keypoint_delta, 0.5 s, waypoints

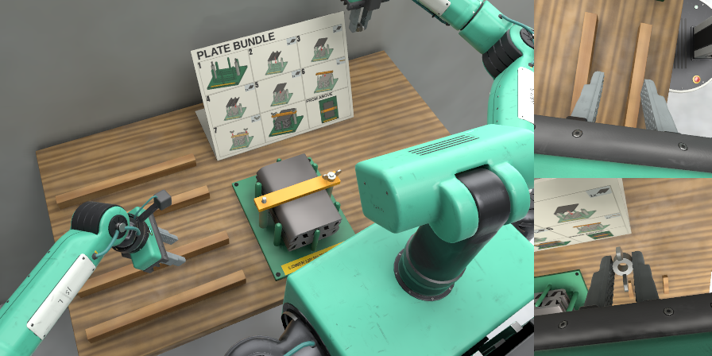R 251 811 1008, -1 100 1, 93 1 38, 20. L -161 919 438, 46 87 19, 39 0 -92, 41. Base. Camera 1100, 2 83 56, 100 -3 0

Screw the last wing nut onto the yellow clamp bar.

R423501364533500494472499502 L500500500500501500500501500 B500500500
